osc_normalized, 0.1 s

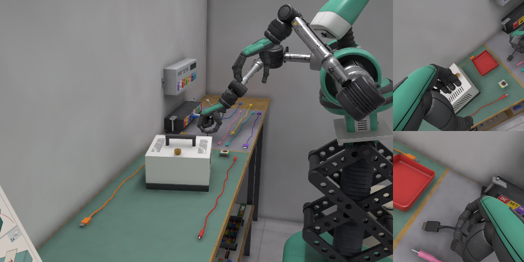R 568 99 28, 0 23 -97, 100 -2 0, 0, tips 18 38 107, 19 52 108, 7 45 64, -10 42 57, -22 41 52. L 373 331 308, 0 0 -100, -100 0 0, 61, tips 15 -9 125, 21 -85 126, 4 -85 125, -12 -86 122, -27 -87 110. Base. Camera 218 1621 538, 24 -92 -30, -97 -26 1

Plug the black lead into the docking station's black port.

[0.016, -0.008, -0.048, 0.000, 0.000, -0.012, 1.00, 0.000, 0.000, 0.000, 0.000, 0.000, 0.000, 0.000, 0.000, 0.000, 0.000, 0.000, 0.000, 0.000, 0.000, 0.000, 0.000, 0.000, 0.000, 0.000, 0.000, 0.000, -0.27, 0.000, 0.000, 0.000, 0.000, 0.000, 0.000, 0.000, 0.000, 0.000, 0.000, 0.000, 0.000, 0.000, 0.000, 0.000, 0.000, 0.000, 0.000]
